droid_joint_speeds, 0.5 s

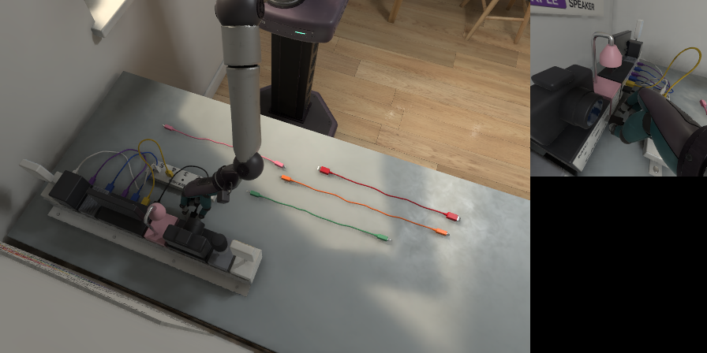R joints -3 72 14 69 89 -55 -12, 738 -6 834, 52 -4 -85, 9 -99 11, 6, tips 16 33 124, 15 62 125, 7 45 62, -10 43 56, -22 42 50. Torso joints 733. Base. Camera 969 316 1797, -39 -17 -90, -37 93 -1

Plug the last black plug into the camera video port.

[0.00, 0.00, 0.00, 0.01, -0.01, 0.01, 0.02, 1.00, 0.002, -0.002, 0.000, 0.000, 0.000, 0.000, 0.000, 0.000, 0.000, 0.000, 0.000, 0.000, 0.000, 0.000, 0.000, 0.000, 0.000, 0.000, 0.000]
